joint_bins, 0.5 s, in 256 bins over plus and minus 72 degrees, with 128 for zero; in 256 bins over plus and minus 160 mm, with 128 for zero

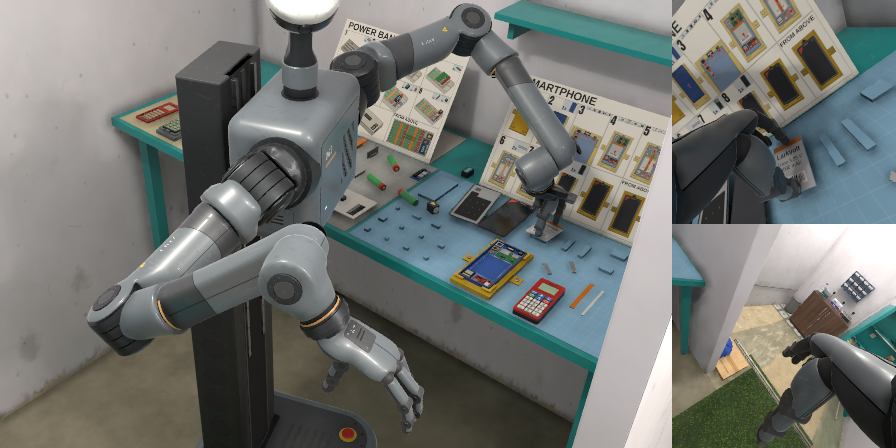R joints -36 55 63 136 83 -88 8, 351 -494 254, 0 0 -100, 100 0 0, 96, tips 17 -13 122, 29 106 123, 6 107 125, -18 107 121. L joints 93 73 -115 98 -115 74 -56, 542 356 30, 0 1 -100, -31 -95 -1, 35, tips 15 -11 124, 27 -80 125, 6 -44 65, -13 -42 57. Torso joints 666. Base. Camera 519 -1188 1026, -25 78 -57, 95 32 2

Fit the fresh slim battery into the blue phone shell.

128 128 128 128 128 128 128 255 128 128 128 128 128 128 128 128 128 128 128 128 130 131 129 130 129 130 126 52 128 129 128 128 126 128 128 127 127 128 127 127 128 128 128 128
